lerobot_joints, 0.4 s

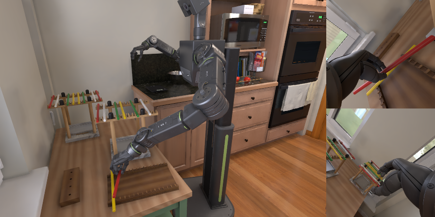R joints 132 113 -103 124 107 -62 -15, 392 -389 491, 34 19 -92, 81 44 39, 38, tips 12 13 105, 20 64 106, 5 65 106, -8 34 56, -18 33 50. L joints 38 64 -77 92 9 -27 75, 511 354 89, 15 1 -99, -99 3 -15, 7, tips 12 -29 105, 21 -48 106, 6 -50 105, -8 -34 51, -18 -33 46. Torso joints 839. Base. Camera 423 1023 614, -15 -93 -35, -99 17 -2
{"right_j1.pos": 131.6, "right_j2.pos": 112.9, "right_j3.pos": -103.3, "right_j4.pos": 123.6, "right_j5.pos": 106.6, "right_j6.pos": -61.6, "right_j7.pos": -15.4, "right_grip.pos": 48, "right_thumb_x.pos": 12.1, "right_thumb_y.pos": 13.4, "right_thumb_z.pos": 104.7, "right_index_x.pos": 20.5, "right_index_y.pos": 64.3, "right_index_z.pos": 105.9, "right_middle_x.pos": 5.5, "right_middle_y.pos": 64.6, "right_middle_z.pos": 105.5, "right_ring_x.pos": -8.0, "right_ring_y.pos": 34.0, "right_ring_z.pos": 55.6, "right_little_x.pos": -17.6, "right_little_y.pos": 32.5, "right_little_z.pos": 50.2, "left_j1.pos": 38.1, "left_j2.pos": 64.4, "left_j3.pos": -77.3, "left_j4.pos": 92.1, "left_j5.pos": 8.6, "left_j6.pos": -27.0, "left_j7.pos": 75.2, "left_grip.pos": 9, "left_thumb_x.pos": 12.5, "left_thumb_y.pos": -29.4, "left_thumb_z.pos": 104.6, "left_index_x.pos": 20.9, "left_index_y.pos": -48.1, "left_index_z.pos": 105.6, "left_middle_x.pos": 5.7, "left_middle_y.pos": -49.6, "left_middle_z.pos": 104.7, "left_ring_x.pos": -8.1, "left_ring_y.pos": -33.7, "left_ring_z.pos": 50.8, "left_little_x.pos": -17.8, "left_little_y.pos": -33.3, "left_little_z.pos": 46.2, "t1.pos": 839.0, "forward.pos": 0.0, "left.pos": 0.0, "turn_left.pos": 0.0}

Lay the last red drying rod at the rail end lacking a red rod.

{"right_j1.pos": 131.5, "right_j2.pos": 112.8, "right_j3.pos": -103.3, "right_j4.pos": 123.6, "right_j5.pos": 106.6, "right_j6.pos": -61.6, "right_j7.pos": -15.4, "right_grip.pos": 48, "right_thumb_x.pos": 12.2, "right_thumb_y.pos": 13.0, "right_thumb_z.pos": 104.7, "right_index_x.pos": 20.4, "right_index_y.pos": 63.9, "right_index_z.pos": 105.9, "right_middle_x.pos": 5.4, "right_middle_y.pos": 64.7, "right_middle_z.pos": 105.5, "right_ring_x.pos": -8.0, "right_ring_y.pos": 34.0, "right_ring_z.pos": 55.7, "right_little_x.pos": -17.4, "right_little_y.pos": 32.5, "right_little_z.pos": 50.3, "left_j1.pos": 75.3, "left_j2.pos": 73.9, "left_j3.pos": -109.9, "left_j4.pos": 98.5, "left_j5.pos": 66.9, "left_j6.pos": -13.0, "left_j7.pos": 14.9, "left_grip.pos": 0, "left_thumb_x.pos": 14.7, "left_thumb_y.pos": -46.5, "left_thumb_z.pos": 98.3, "left_index_x.pos": 18.5, "left_index_y.pos": -38.7, "left_index_z.pos": 101.9, "left_middle_x.pos": 5.1, "left_middle_y.pos": -44.0, "left_middle_z.pos": 101.9, "left_ring_x.pos": -8.0, "left_ring_y.pos": -33.7, "left_ring_z.pos": 48.3, "left_little_x.pos": -17.9, "left_little_y.pos": -34.4, "left_little_z.pos": 43.8, "t1.pos": 839.0, "forward.pos": 0.0, "left.pos": 0.1, "turn_left.pos": 0.0}
